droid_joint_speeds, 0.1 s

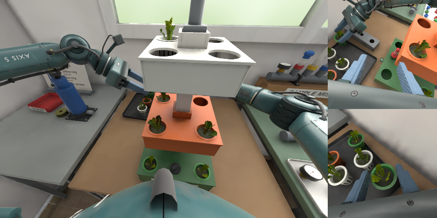R joints 78 27 -85 64 -86 36 -18, 687 -70 89, 52 57 -64, 74 -67 0, 52. L joints 107 51 -99 105 -48 46 -41, 474 68 249, 13 -79 -60, -99 -16 0, 61. Torso joints 262. Base. Head 0 42. Camera 113 0 466, 74 0 -67, 0 -100 0

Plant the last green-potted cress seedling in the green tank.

[0.11, 0.64, -0.04, 1.02, -0.13, 0.09, 0.30, 0.55, -0.20, -0.32, -0.12, -0.57, -0.25, -0.18, 0.03, 0.44, 0.000, 0.000, 0.000, 0.00, 0.00, 0.00]
